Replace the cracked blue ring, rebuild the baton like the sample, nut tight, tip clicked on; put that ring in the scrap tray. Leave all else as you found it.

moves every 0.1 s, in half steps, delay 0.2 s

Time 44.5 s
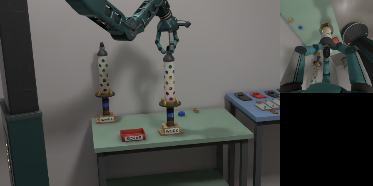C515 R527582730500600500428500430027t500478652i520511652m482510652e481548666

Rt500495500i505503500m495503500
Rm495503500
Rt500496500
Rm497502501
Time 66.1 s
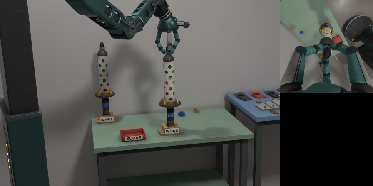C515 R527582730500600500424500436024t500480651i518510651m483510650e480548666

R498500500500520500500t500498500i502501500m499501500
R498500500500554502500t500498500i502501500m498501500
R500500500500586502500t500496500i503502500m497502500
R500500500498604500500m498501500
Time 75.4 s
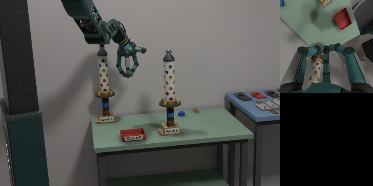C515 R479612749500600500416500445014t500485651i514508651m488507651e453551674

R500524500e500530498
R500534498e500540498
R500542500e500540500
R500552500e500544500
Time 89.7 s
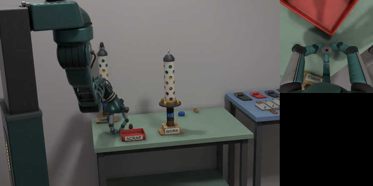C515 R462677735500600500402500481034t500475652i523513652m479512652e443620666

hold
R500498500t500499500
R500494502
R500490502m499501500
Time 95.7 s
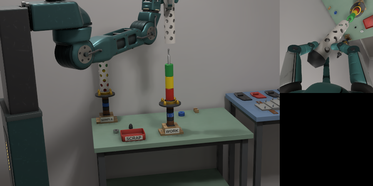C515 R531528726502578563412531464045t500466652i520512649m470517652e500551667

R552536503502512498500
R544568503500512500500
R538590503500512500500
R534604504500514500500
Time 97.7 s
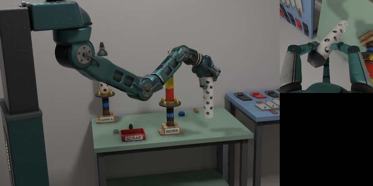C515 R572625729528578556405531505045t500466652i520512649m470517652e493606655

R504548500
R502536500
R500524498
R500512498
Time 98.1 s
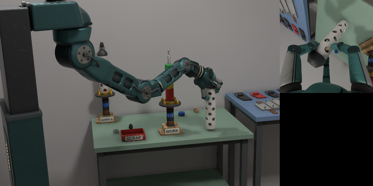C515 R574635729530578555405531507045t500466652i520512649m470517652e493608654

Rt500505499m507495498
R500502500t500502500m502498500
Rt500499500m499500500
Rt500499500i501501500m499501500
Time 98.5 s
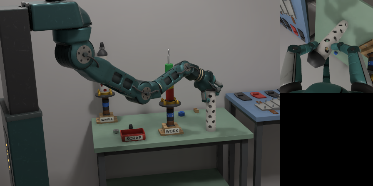C515 R574637729530578556405531507047t500464652i520512649m469518652e493608654

Rt500498500i502501500m499501500
Rt500498500i503502500m498501500
Rt500494500i508504501m495503500
Rt500493500i513508502m494504500
Rt500496500i512507502m496502500
Ri509505502
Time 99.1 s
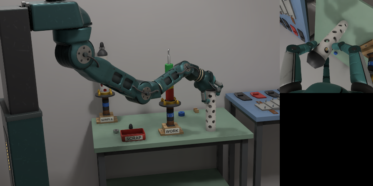C515 R574637729530578555405531507060t500458652i528516651m465520652e493608654

hold
hold
R491488483t500502500i498499500m502499500
R477476461t500505500i496498500m504498500
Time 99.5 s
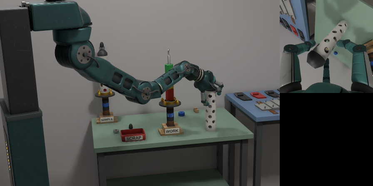C515 R574637729530578555405531507069t500457652i537521652m463521652e493608654

R460464441
R443456432498496500500t500502500
R427454433496492500500t500505499i493496498m507496499
R416454441496488502500t500501500i498499500m501499500
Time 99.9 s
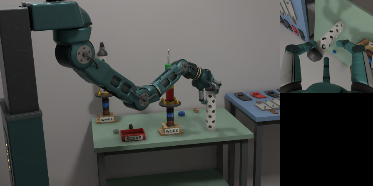C515 R568631720530578556405531507061t500461652i533519652m466519652e488618647

R407454458496486502500t500504499i495497499m505497499
R402452474496486502500t500499501i503502501m498501501
R400450497494486504500
R401450515494486504500i503502501
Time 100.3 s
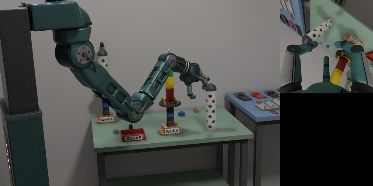C515 R550622709525579556405531499052t500465652i529517652m471517652e481625643

R408456534494486502500
R421466547496488502500
R448486556498492502500
R474506558498496502500t500503500i497498500m503498500
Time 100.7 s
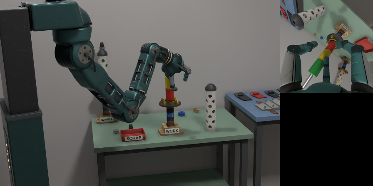C515 R530612713519581555405530489058t500463653i532519653m468518653e477623650

R495518552t500509500i492496500m508495500
R507520542t500504500i498499500m502499500
R508514524t500505498i494496498m506496498
Rt500507498i491495497m509495497
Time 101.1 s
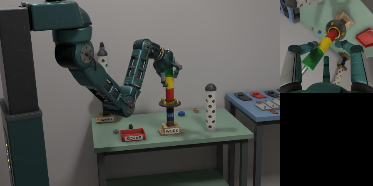C515 R526614725517582555405528486046t500469653i528516653m473516653e475621655

Rt500507498
hold
R500500500t500506498
hold
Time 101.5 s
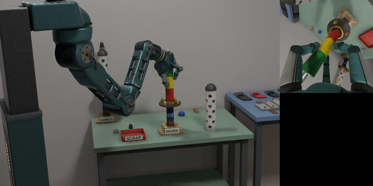C515 R526615726517582555405529486037t500470652i519511650m475514652e475621655

hold
R500480500
R500460500
R500436500
R500422498
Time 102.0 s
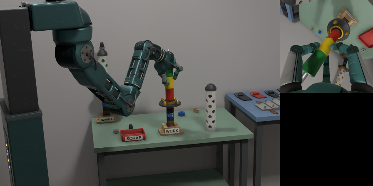C515 R526612726517582555405529486037t500471652i519511650m475514652e476619657

R500412500
R500412500
R500414500
R500412498
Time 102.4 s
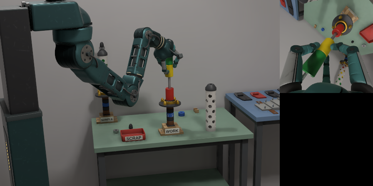C515 R526596726517582555405529486037t500471652i519511650m475514652e481608664

R500412498
R500412500
R500416500
R500424500
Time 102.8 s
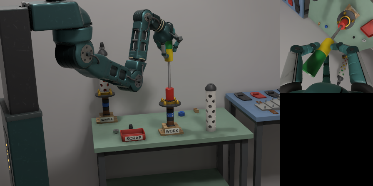C515 R526578726517582555405529486037t500471652i519511650m475514652e485594670

R508442497
R520462495500498500500
R539482489
R559498486502498500500
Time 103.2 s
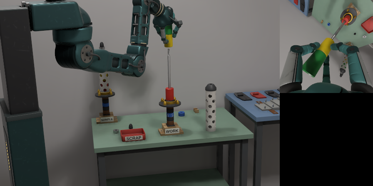C515 R528563726516582555405528486037t500471652i519511650m475514652e489583673

R581514481
R593528478502498500500
R591550478500496500500
R579570481
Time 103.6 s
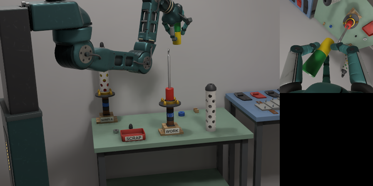C515 R541565723516582555405528485037t500471652i519511650m475514652e497582666

R557588484500498498500
R537598490502498498500
R520606495
R510610497502498500500
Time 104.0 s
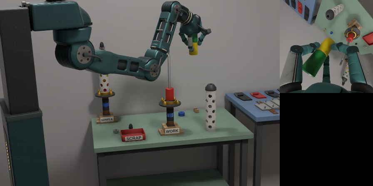C515 R556583719514582555406529482037t500471652i519511650m475514652e501593657

R502612500500496500500
R500612500
R498610500500498500500
R500610498
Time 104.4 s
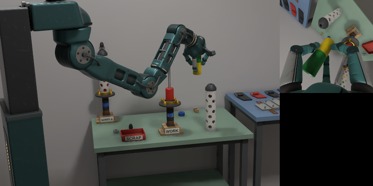C515 R558604719513582556406528480037t500471652i519511650m475514652e495608651

R500610498500498498500
R500612498
R500612500500498500500
R500612500500498500500
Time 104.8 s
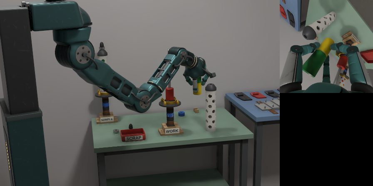C515 R558630719513582556407529479037t500471652i519511650m475514652e489618645

R500608500500498500500
R500602498502498500500m507495497
R500588498502498500500m507495497
R500576498m507495497
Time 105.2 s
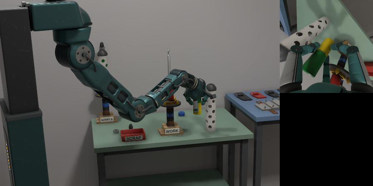C515 R558650719512582556407528478037t500471652i519511650m475514652e485624641

R500558500m506495498
R498548500m506495498
R498534500m506495498
R500524500m506495497
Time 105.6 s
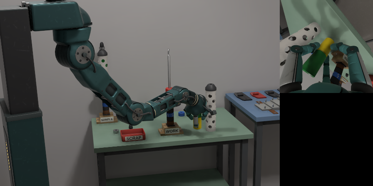C515 R558665719511582557407529477037t500471652i519511650m475514652e484625640

R500512500m506495497
Rt500505499m505496498
Rt500502500m502499500
Rt500499500m499500500
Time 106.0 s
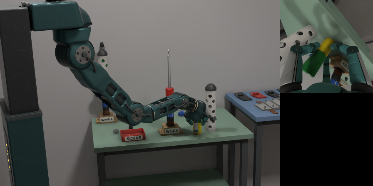C515 R558670719511581557407529477037t500471652i519511650m475514652e484625640

Ri501501500m499501500
Rt500498499i502501500m498501500
Rt500498500i503502500m498501500
Rt500494500i508504501m495503500
Ri509505502m495503500
Rt500497500i509505502
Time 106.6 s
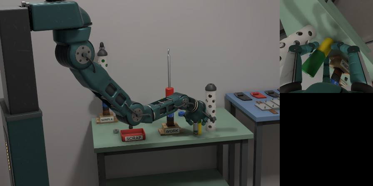C515 R558670719511582557407529477045t500466652i523513650m472516652e484625640

hold
hold
hold
R497488480i501501500
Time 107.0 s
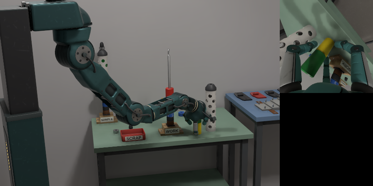C515 R558670719511582557407529477057t500463652i531518652m468518652e484625640

R491474458
R482454439500498500500
R471434432500496500500
R460420441498494500500
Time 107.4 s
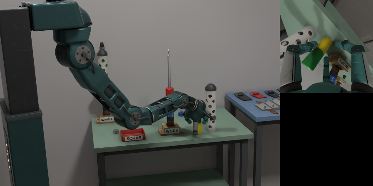C515 R556665712511581557407529477057t500463652i532518652m468518652e480630635

R449412457498494500500
R441408482500492500500
R436408502500492502500
R433410524500492502500
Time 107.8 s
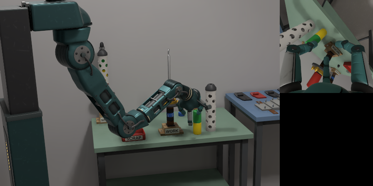C515 R546647702510582557408530473057t500463652i532518652m468518652e476634630

R435416542500492502500
R440430558500492502500
R448448568
R464472569500496500500
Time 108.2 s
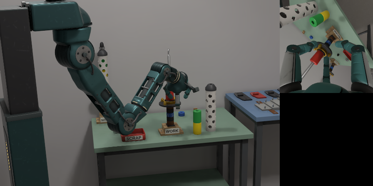C515 R531629711506582558410529468057t500463652i532518652m468518652e476631637

R478496564t500502500i498499500m502499500
R492512555500498500500t500508500i494496500m507496500
R499518542t500506500i496498500m504498500
R502512524t500503499i495497499m505497499
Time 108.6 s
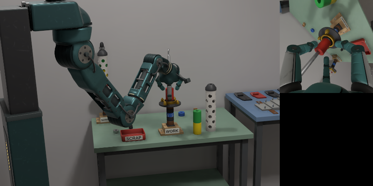C515 R527628723505582557410529467052t500466652i530517652m470517652e475627645

Rt500505499i492495498m508496498
R500500500t500505499
Rt500505499
Rt500506498i497498499m506496498
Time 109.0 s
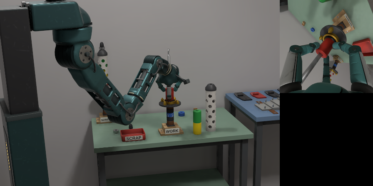C515 R527629726505582557410529467039t500470652i521512650m475514652e475627646

Rm507496498
hold
Rt500506499
hold
hold
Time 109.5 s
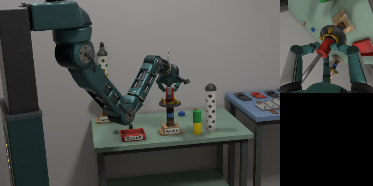C515 R527629726505582558410529467037t500471652i519511650m475514652e475627646

R500476500
R500450500
R500426502
R500416500
R500408500
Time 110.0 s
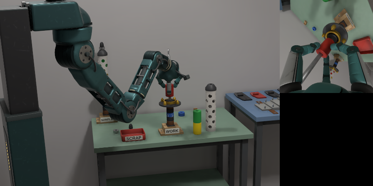C515 R527621726505582557410529467037t500471652i519511650m475514652e478623649

R500408500
R500408500
R500408500
R500408500
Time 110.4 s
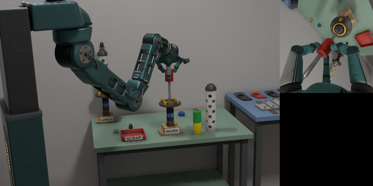C515 R527602726505582557410529467037t500471652i519511650m475514652e484613657

R500410500
R500410500
R500410500
R500410500
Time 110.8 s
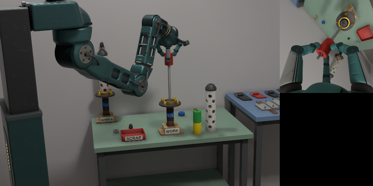C515 R527580726505582557410529467037t500471652i519511650m475514652e489599664

R498414500
R492434503
R483456509500502500500
R457484523500504500500
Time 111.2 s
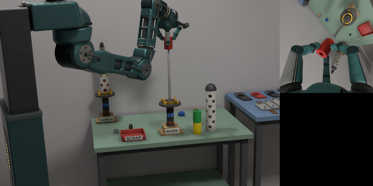C515 R527566726505582557410529467037t500471652i519511650m475514652e493585669

R434504536500508500500
R421534545500512500500
R421558549500512500500
R439582544500512500500
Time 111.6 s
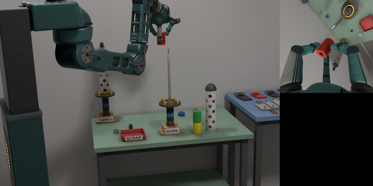C515 R515566733508582557409529471037t500471652i519511650m475514652e483586675

R460598537500512500500
R478608530500512500500
R486612525500510500500
R487612523500510500500
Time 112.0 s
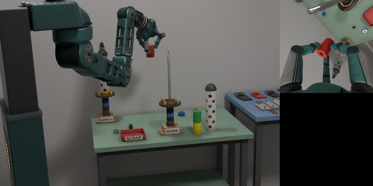C515 R505586741513582556406529479037t500471652i519511650m475514652e469601675

R489612523500510500500
R489614523500510500500
R489614523500512500500
R487612523500512500500
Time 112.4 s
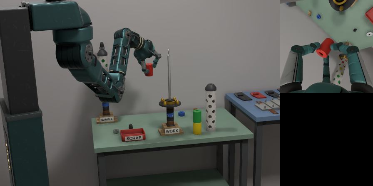C515 R503609746517582555405528486037t500471652i519511650m475514652e462614668

R489612523500510500500
R489612523500510500500
R489612523502510500500
R487612523502510498500
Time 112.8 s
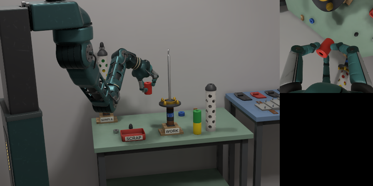C515 R501633751521582553404528494037t500471652i519511650m475514652e457621663

R489610523500510498500
R491598519500508500500
R493584514500508500500
R497568508
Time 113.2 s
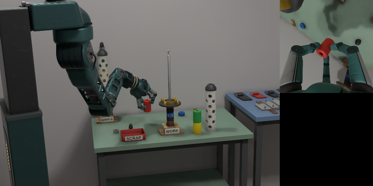C515 R499656756525582552404529500037t500471652i519511650m475514652e454623662

R496554504
R498542500
R500528500t500504498m506497498
R500512500t500501500m502499500
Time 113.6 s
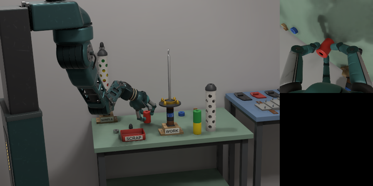C515 R498669757526582551404529502037t500471652i519511650m475514652e453622663

Rt500499500m499500500
Rt500499500i501501500m499501500
Rt500498500i502501500m498501500
Rt500498500i503502500m498501500
Rt500495500i507504501m495503500
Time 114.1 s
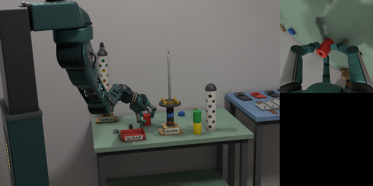C515 R498670757526582551404529502041t500469653i520512650m473516652e453622663

Rt500495500i509505502
Rt500496500i509505502
hold
Ri504502501
hold
